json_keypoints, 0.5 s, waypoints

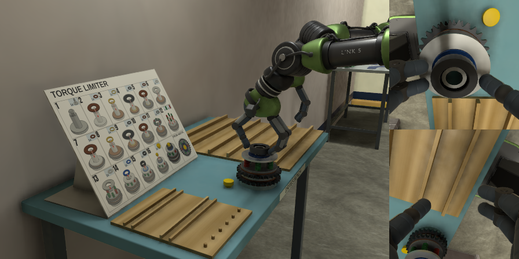R 278 -34 130, 0 0 -100, -91 -42 0, 55, tips 0 -36 145, 12 36 147, -12 36 146. L 284 175 90, 0 0 -100, 99 -11 0, 54, tips 0 36 134, 12 -35 135, -12 -35 135. Base. Camera 14 1018 392, 46 -85 -28, -88 -47 0
{"right": {"points": [278.0, -34.3, 250.5, 312.2, -18.5, 130.5, 243.9, -49.8, 130.4], "thumb": [0.0, -36.4, 145.3], "index": [11.5, 35.7, 146.9], "middle": [-11.5, 35.8, 146.5]}, "left": {"points": [284.3, 175.3, 210.0, 320.7, 171.4, 89.8, 247.1, 179.5, 90.1], "thumb": [0.0, 36.1, 133.8], "index": [11.5, -35.3, 135.4], "middle": [-11.5, -34.8, 134.9]}, "base": [0.0, 0.0, 0.000]}

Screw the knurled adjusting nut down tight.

{"right": {"points": [277.8, -34.5, 250.6, 311.9, -18.7, 130.6, 243.8, -49.9, 130.6], "thumb": [0.0, -36.7, 145.3], "index": [11.5, 35.4, 147.1], "middle": [-11.5, 35.2, 146.9]}, "left": {"points": [248.4, 121.5, 208.2, 336.5, 134.7, 100.0, 196.4, 169.6, 87.2], "thumb": [0.0, 72.5, 146.0], "index": [11.5, -70.6, 147.3], "middle": [-11.5, -70.0, 146.9]}}
